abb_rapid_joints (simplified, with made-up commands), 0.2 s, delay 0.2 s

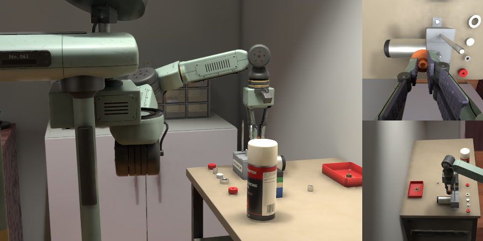R joints -84 108 73 99 69 103 69, 631 245 129, 0 0 -100, -100 -1 0, 14. Torso joints 597. Base. Camera 93 -1206 486, 20 96 -20, 98 -20 -1
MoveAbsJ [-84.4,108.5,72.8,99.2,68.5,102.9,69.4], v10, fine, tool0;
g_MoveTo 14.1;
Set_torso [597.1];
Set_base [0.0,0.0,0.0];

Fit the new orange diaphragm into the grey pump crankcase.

MoveAbsJ [-89.9,107.1,71.4,105.9,67.9,102.2,68.2], v150, fine, tool0;
g_MoveTo 11.1;
